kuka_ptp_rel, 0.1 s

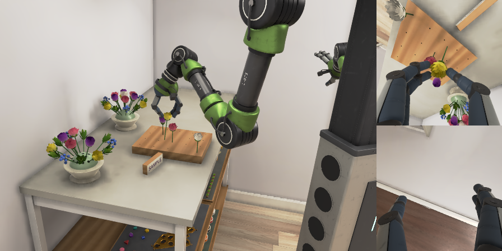R joints 17 -6 138 -13 -92 -19, 537 -381 1162, 94 -25 -22, 29 31 90, 126, tips 0 -75 146, 12 74 147, -12 74 147. L joints 16 6 119 -32 -102 -116, 489 374 1024, 18 -8 -98, 3 100 -8, 29, tips 0 22 145, 12 -25 147, -12 -22 147. Torso joints 708. Base. Camera -649 676 1471, 87 -30 -39, -31 -95 3

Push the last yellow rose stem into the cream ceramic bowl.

L: PTP_REL {A1 1.14, A2 2.39, A3 -3.44, A4 -2.83, A5 0.46, A6 -2.02}
L: GRIP(13.6)
L: SET_thumb({thumb_x 0.0, thumb_y -1.2, thumb_z 0.5})
